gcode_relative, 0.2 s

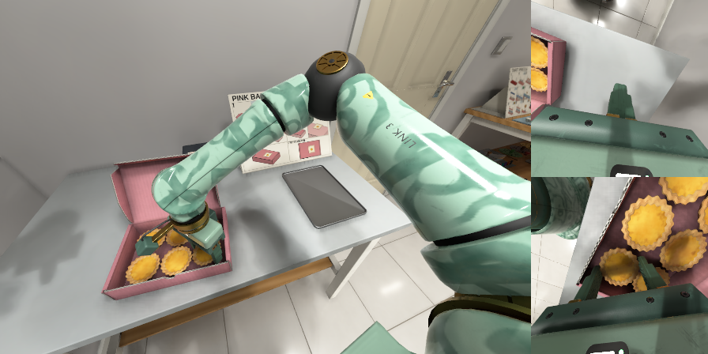R 446 -13 39, 0 0 -100, 85 52 0, 63. L 499 328 123, 0 -1 -100, 9 100 -1, 0. Base. Head -28 40. Camera 189 -40 454, 68 -36 -64, -47 -88 0

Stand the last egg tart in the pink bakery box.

T1 G91 G1 X-1.1 Y-0.3 Z-9.5 A0.0 B0.0 C0.0 S61.7
T2 G91 G1 X0.0 Y0.0 Z0.0 A0.0 B0.0 C0.0 S0.4
